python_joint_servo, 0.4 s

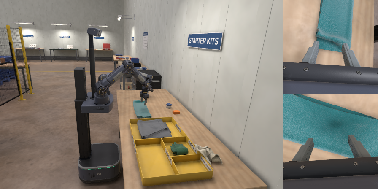R joints -18 54 -5 86 -12 48 5, 507 -56 915, -7 10 -99, 32 -94 -11, 76. L joints 14 70 -8 35 17 101 -96, 578 247 940, -36 -57 -74, -90 0 44, 49. Torso joints 581. Base. Camera 185 -1875 1594, 16 94 -30, 99 -16 2
right.servo_j([-0.312, 0.935, -0.092, 1.504, -0.206, 0.841, 0.084])
right.gripper.move(0.076)
left.servo_j([0.241, 1.227, -0.133, 0.605, 0.289, 1.764, -1.681])
left.gripper.move(0.049)
torso.move(0.581)
base.move(0.000, 0.000, 0.000)

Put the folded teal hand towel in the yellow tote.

right.servo_j([-0.479, 1.029, -0.201, 1.533, -0.175, 0.722, 0.414])
